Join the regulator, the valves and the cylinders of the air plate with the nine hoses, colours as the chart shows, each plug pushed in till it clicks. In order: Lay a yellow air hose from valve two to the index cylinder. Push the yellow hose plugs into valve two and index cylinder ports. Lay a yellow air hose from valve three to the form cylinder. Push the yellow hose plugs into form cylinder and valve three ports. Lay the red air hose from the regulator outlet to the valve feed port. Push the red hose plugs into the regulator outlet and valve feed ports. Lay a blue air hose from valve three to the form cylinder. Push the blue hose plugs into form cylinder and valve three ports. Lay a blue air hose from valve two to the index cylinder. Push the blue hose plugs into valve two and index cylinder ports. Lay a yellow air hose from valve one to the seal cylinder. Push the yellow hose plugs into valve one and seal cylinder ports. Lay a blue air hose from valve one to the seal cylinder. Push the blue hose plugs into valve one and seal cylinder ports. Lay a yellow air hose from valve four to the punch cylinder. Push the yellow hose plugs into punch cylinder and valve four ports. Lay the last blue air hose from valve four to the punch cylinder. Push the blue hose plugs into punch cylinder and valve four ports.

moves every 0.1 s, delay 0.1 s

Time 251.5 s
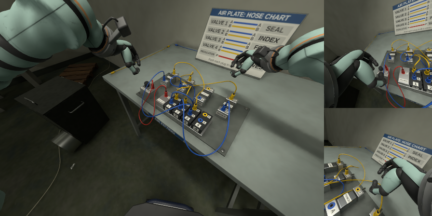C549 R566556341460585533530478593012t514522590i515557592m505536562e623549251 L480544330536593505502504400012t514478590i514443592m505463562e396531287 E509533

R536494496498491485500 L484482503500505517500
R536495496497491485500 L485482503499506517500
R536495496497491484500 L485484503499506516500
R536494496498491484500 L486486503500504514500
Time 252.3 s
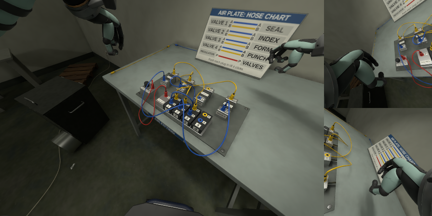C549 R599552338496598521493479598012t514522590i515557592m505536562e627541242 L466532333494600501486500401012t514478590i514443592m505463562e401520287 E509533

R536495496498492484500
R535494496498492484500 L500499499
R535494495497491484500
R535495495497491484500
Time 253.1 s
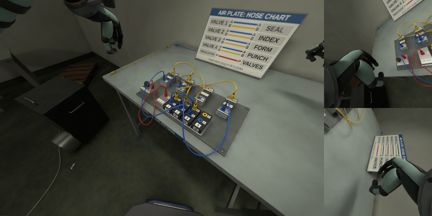C549 R631549334535592519462496592012t514522590i515557592m505536562e628539239 L466532333493600501486500401012t514478590i514443592m505463562e401519287 E509533

R508497498
hold
hold
L499499499
hold
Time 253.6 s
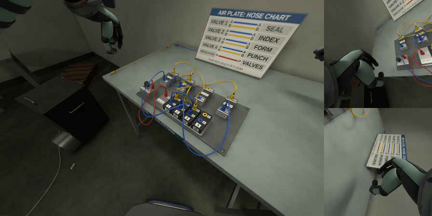C549 R636548334541589519459500591012t514522590i515557592m505536562e628539239 L466532333493600501486500401012t514478590i514443592m505463562e401519287 E509533

L498500499
R498498499
hold
hold
hold
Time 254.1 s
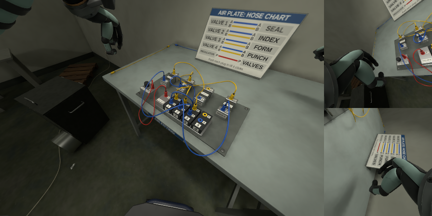C549 R636548334541589519459500591012t514522590i515557592m505536562e628539239 L466532333493600501486500401012t514478590i514443592m505463562e401519287 E509533

B501501501
B506503503
B513507505
L498501502500500500500 B520511508
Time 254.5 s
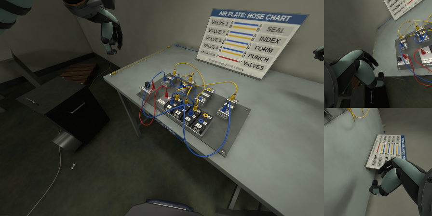C549 R636548334541589519459499591012t514522590i515557592m505536562e628539240 L466532334493600501486500401012t514478590i514443592m505463562e401520287 E509533

B526515511
B532519514
B537522517
B542525519
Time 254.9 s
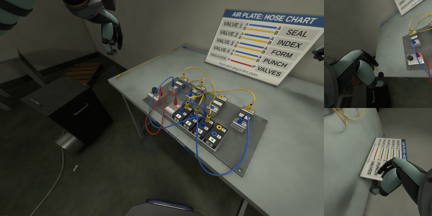C549 R636549335541589519459500591012t514522590i515557592m505536562e628539237 L466532334493600501486500401012t514478590i514443592m505463562e402520286 E509533

B547528521
L498499500 B551531523
B554533524
B557534525
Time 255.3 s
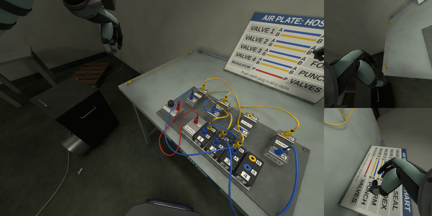C549 R636549334541589519459500591012t514522590i515557592m505536562e629539236 L466532334493600501486500401012t514478590i514443592m505463562e403520285 E509533

B559535526
B560536527
B561537528
B561537528
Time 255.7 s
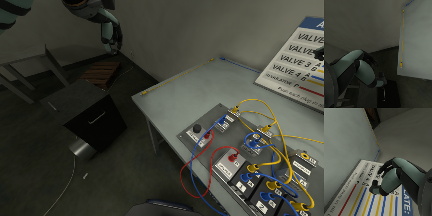C549 R636548334541589519459500591012t514522590i515557592m505536562e629539234 L466532333493600501486500401012t514478590i514443592m505463562e403519284 E509533

B559536527
B558534526
B556533524
B553531523
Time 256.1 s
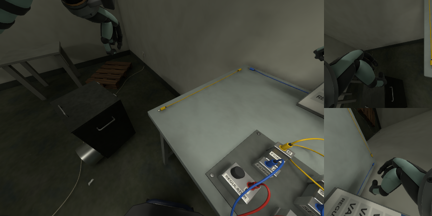C549 R636548334541589519459500591012t514522590i515557592m505536562e630539234 L466532333493600501486500401012t514478590i514443592m505463562e403519284 E509533

B549529522
B544527520
B539524518
B534520515
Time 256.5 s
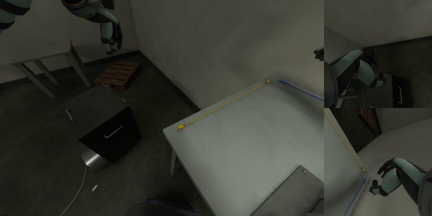C549 R636548334541589519459500591012t514522590i515557592m505536562e629539235 L466532333493600501486500401012t514478590i514443592m505463562e403519284 E509533

B529516513
B523513510
B516510507
B509506504
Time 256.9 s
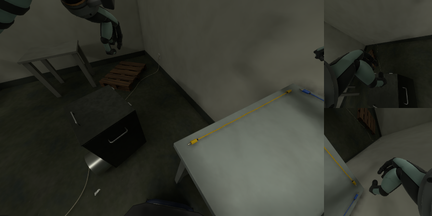C549 R636548334541589519459500591012t514522590i515557592m505536562e629539237 L466532333493600501486500401012t514478590i514443592m505463562e402519285 E509533

hold
hold
hold
hold
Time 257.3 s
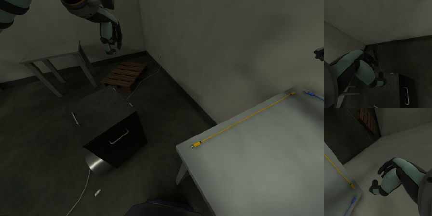C549 R636548334541589519459499591012t514522590i515557592m505536562e628539239 L466532333493600501486500401012t514478590i514443592m505463562e401519287 E509533

hold
hold
hold
hold
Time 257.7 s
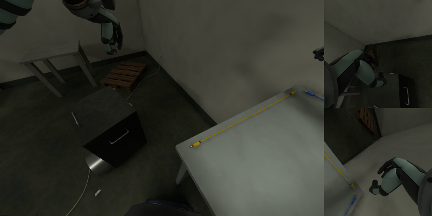C549 R636548334541589519459500591012t514522590i515557592m505536562e628539239 L466532333493600501486500401012t514478590i514443592m505463562e401519286 E509533

hold
hold
R504506503501500497500
R510515506502500495500
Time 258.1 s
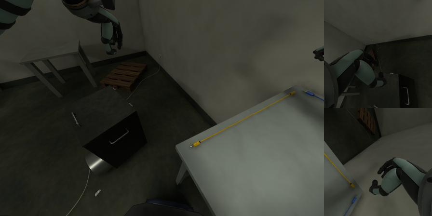C549 R636549334541589519459500591012t514522590i515557592m505536562e628539240 L466532333493600501486500401012t514478590i514443592m505463562e401519287 E509533

R515523509504500493500
R519528512505499490500
R522531513505499489500
R523533514505499489500
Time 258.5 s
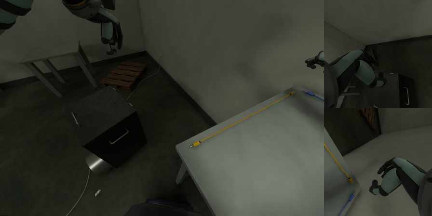C549 R644560339552582524458500591012t514522590i515557592m505536562e628544239 L466532333493600501486500401012t514478590i514443592m505463562e401519287 E509533

R522535513505500489500
R520535512505500489500
R513534508504500492500
R507532504503500496500
